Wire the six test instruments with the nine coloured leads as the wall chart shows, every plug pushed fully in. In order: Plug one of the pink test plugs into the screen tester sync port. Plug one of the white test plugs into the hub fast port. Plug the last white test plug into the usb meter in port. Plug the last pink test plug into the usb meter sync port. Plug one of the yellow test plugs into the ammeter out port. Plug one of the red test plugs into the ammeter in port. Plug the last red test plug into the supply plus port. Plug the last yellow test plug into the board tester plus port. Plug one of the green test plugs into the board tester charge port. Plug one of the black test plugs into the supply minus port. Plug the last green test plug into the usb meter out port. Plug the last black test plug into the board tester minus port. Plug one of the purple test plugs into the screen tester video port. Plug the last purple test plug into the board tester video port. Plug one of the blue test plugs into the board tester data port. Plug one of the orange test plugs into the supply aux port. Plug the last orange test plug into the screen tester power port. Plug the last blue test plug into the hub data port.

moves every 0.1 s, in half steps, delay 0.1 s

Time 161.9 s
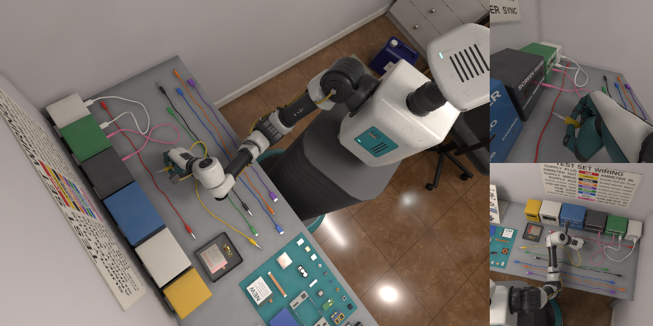C569 R487766323463591481455500589001t518535605i518557607m507545562r490543556l478542551e574749359

hold
Rl501500500
hold
hold
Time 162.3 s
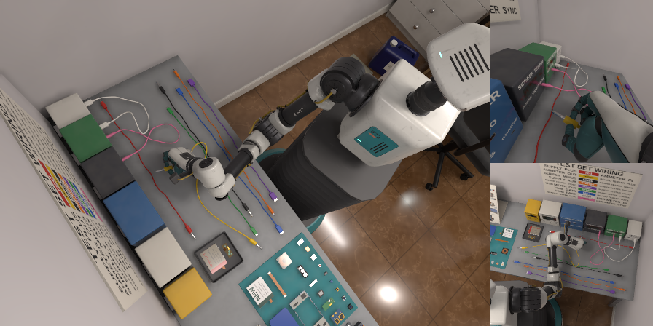C569 R487766323463591481455500589002t519534606i520558608m507546562r490544555l478542550e574749359

hold
B499505504
B497515514
B494528526
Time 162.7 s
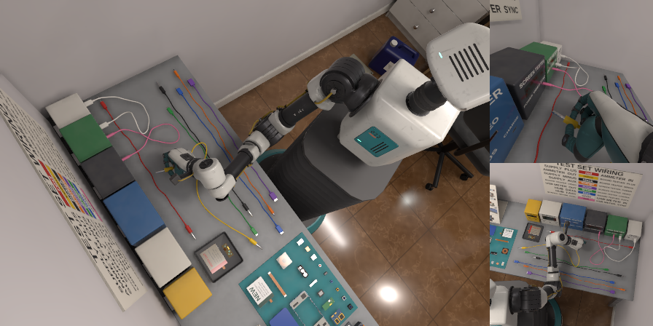C569 R488767321463591480454500589002t519534606i520558608m507546562r490544555l478542550e574749359

B492540536
B490548544
B489552548
B488552547
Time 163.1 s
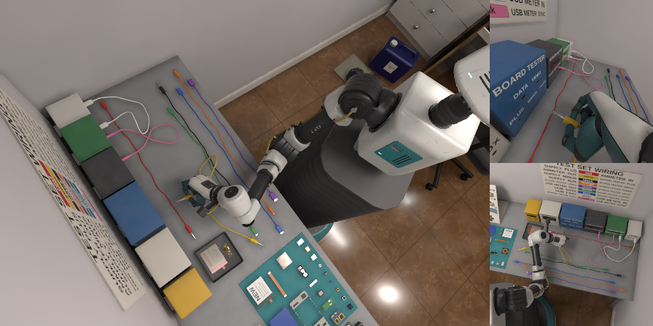C569 R509766295465591477444500583002t519534606i520558608m507546562r490544555l478542550e588749344

B490547543
B491539537
B494528526
B497515514
